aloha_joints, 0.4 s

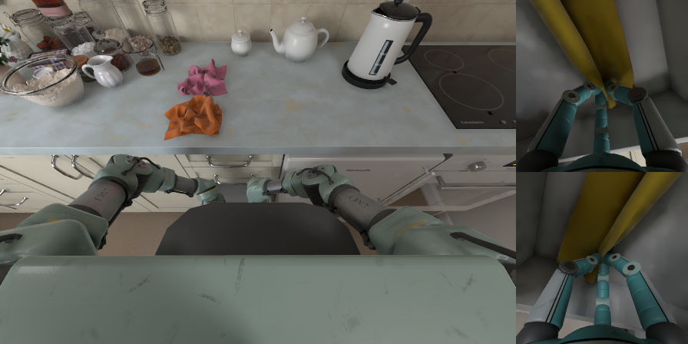R joints 49 -3 -122 48 79 -51 89, 400 1 497, 5 0 -100, 100 0 5, 0, tips 0 -8 148, 6 5 149, -4 5 148. L joints 54 21 -128 67 -130 39 -114, 400 193 499, 5 0 -100, -100 0 -5, 0, tips 0 10 148, 5 -6 148, -5 -5 147. Torso joints 367. Base. Head 0 60. Camera 92 1 1384, 50 0 -87, 0 -100 0
[0.948, 0.367, -2.225, 1.171, -2.277, 0.687, -1.995, 0.00, 0.000, 0.010, 0.148, 0.005, -0.006, 0.148, -0.005, -0.005, 0.147, 0.852, -0.057, -2.127, 0.844, 1.378, -0.897, 1.546, 0.00, 0.000, -0.008, 0.148, 0.006, 0.005, 0.149, -0.004, 0.005, 0.148, 0.367, 0.000, 0.000, 0.000, -0.002, 1.046]

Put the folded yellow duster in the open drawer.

[0.937, 0.358, -2.223, 1.139, -2.254, 0.674, -2.016, 0.37, 0.000, -0.026, 0.120, -0.034, 0.020, 0.103, 0.033, 0.019, 0.105, 0.836, -0.070, -2.118, 0.794, 1.391, -0.885, 1.502, 0.41, 0.000, 0.028, 0.119, -0.036, -0.021, 0.101, 0.036, -0.021, 0.102, 0.367, 0.000, 0.000, 0.000, -0.002, 1.046]
